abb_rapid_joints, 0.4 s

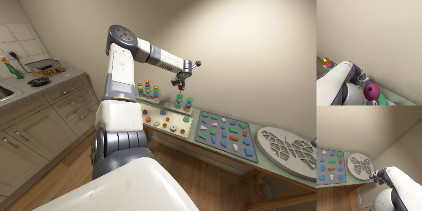R joints 117 15 -78 101 -98 101 -96, 477 31 424, 0 0 -100, 100 0 0, 96, tips 15 -12 123, 21 106 124, 4 106 125, -13 107 122, -28 104 102. L joints -28 120 6 95 70 -61 126, 541 596 225, 33 0 -95, -2 -100 0, 20, tips 15 -22 125, 15 -70 125, 6 -45 63, -10 -43 55, -22 -42 51. Torso joints 688. Base. Head 63 40. Camera 89 76 609, 35 68 -64, 89 -46 0
T_ROB_R: MoveAbsJ [116.5,15.2,-77.8,101.1,-98.3,101.1,-95.9], vmax, fine, tool0;
T_ROB_R: g_MoveTo 96.0;
T_ROB_R: Set_thumb [14.9,-12.0,123.1];
T_ROB_R: Set_index [21.1,105.6,124.2];
T_ROB_R: Set_middle [3.9,106.3,125.3];
T_ROB_R: Set_ring [-12.5,106.7,121.6];
T_ROB_R: Set_little [-28.1,104.4,102.2];
T_ROB_L: MoveAbsJ [-28.0,120.0,6.4,95.3,70.5,-61.4,125.8], vmax, fine, tool0;
T_ROB_L: g_MoveTo 20.3;
T_ROB_L: Set_thumb [15.1,-22.3,124.6];
T_ROB_L: Set_index [15.1,-70.1,125.3];
T_ROB_L: Set_middle [6.4,-45.1,62.7];
T_ROB_L: Set_ring [-9.9,-43.3,55.5];
T_ROB_L: Set_little [-22.0,-42.0,50.8];
Set_torso [687.5];
Set_base [0.0,0.0,0.0];
Set_head [62.7,39.8];

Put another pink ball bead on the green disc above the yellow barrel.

T_ROB_L: MoveAbsJ [-30.4,119.7,6.7,95.7,68.7,-60.3,128.1], vmax, fine, tool0;
T_ROB_L: g_MoveTo 4.9;
T_ROB_L: Set_thumb [16.2,-34.5,122.4];
T_ROB_L: Set_index [16.1,-58.4,123.2];
T_ROB_L: Set_middle [6.4,-44.9,63.1];
T_ROB_L: Set_ring [-9.9,-42.8,55.7];
T_ROB_L: Set_little [-21.4,-41.4,50.9];
Set_base [-0.1,-0.2,0.0];
Set_head [62.6,39.7];
